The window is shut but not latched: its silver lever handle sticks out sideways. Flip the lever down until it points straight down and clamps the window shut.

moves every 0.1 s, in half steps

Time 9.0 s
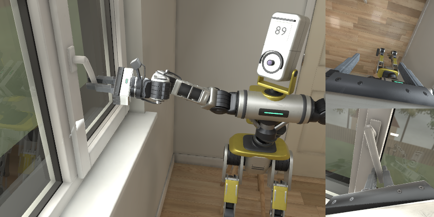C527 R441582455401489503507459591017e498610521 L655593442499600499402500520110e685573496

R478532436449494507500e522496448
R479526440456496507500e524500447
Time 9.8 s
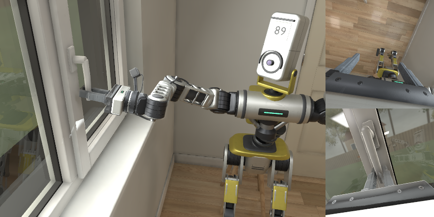C527 R438584445402482511510508599018e506609506 L654593443500600499402500520110e685573496

hold
R492506477510492499500
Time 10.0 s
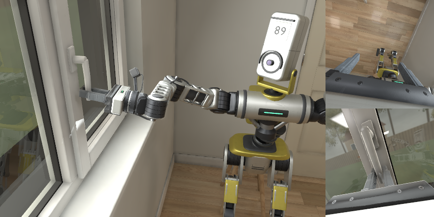C527 R438584445402482511510508599018e506609506 L654593443500600499402500520110e685573496

R495502491518492498528
R496500495512494498500
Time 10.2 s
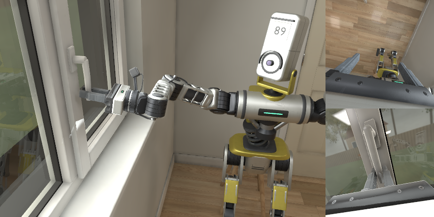C527 R438584444402483507507501600031e504609509 L654593441500600500402500520110e685573496

hold
hold
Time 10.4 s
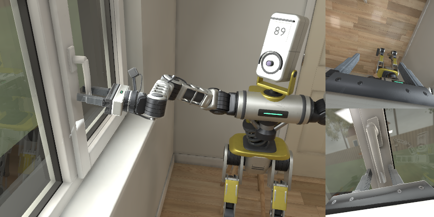C527 R438584444402483507507499600046e504609510 L654593441500600500402500520110e685573496

R504500501
R528506496
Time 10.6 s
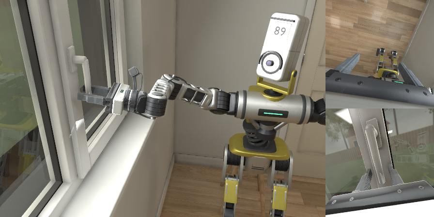C527 R438584444402483507507500600046e504608510 L654593441500600500402500520110e685573496

R558510497
R585514496
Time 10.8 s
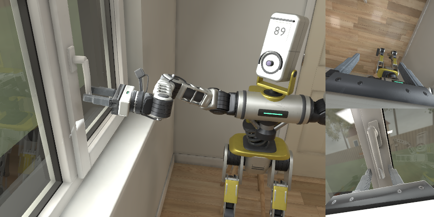C527 R444585444402483506506500600046e504608511 L654593441500600500402500520110e685573496

R597516494
R595516492e515482495
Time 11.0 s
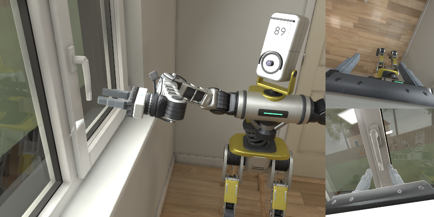C527 R455587443402483506506500600046e504607511 L654593441500600500402500520110e685573496

R581514495500500500500e523472492
R546508499e516480497
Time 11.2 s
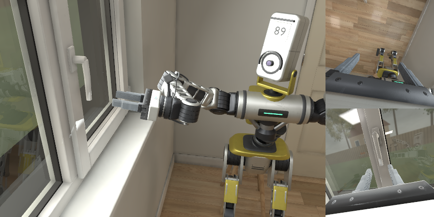C527 R464589442402483506506500600046e507604510 L654593441500600500402500520110e685573496

R515502499
R500502500
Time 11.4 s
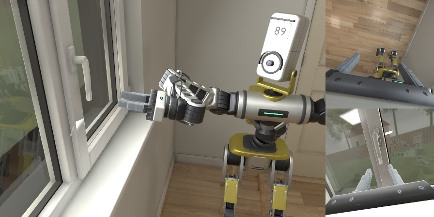C527 R466589442402483506506500600046e507603510 L654593441500600500402500520110e685573496

hold
hold
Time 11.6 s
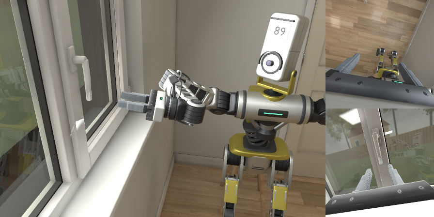C527 R466589442402483506506500600046e507603510 L654593441500600500402500520110e685573496

hold
hold
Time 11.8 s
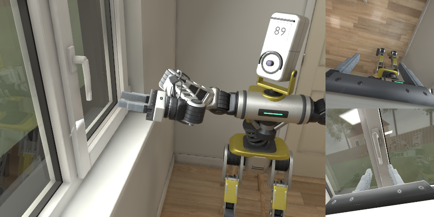C527 R466589442402483506506500600046e507603510 L654593441500600500402500520110e685573496

hold
hold
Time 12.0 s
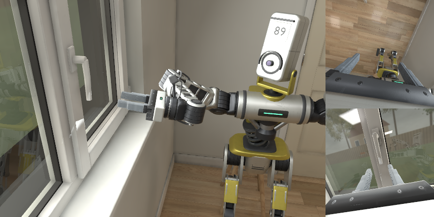C527 R466589442402483506506500600046e507603510 L654593441500600500402500520110e685573496

hold
hold
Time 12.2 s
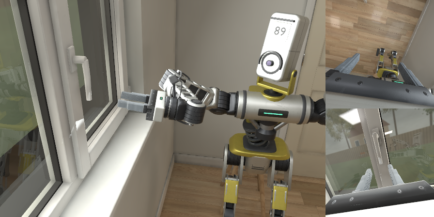C527 R466589442402483506506500600046e507603510 L654593441500600500402500520110e685573496

hold
hold
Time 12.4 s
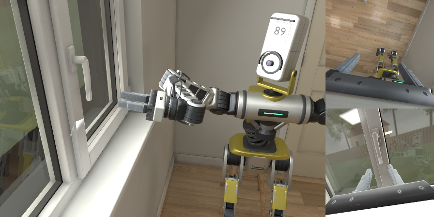C527 R466589442402483506506500600046e507603510 L654593441500600500402500520110e685573496

done
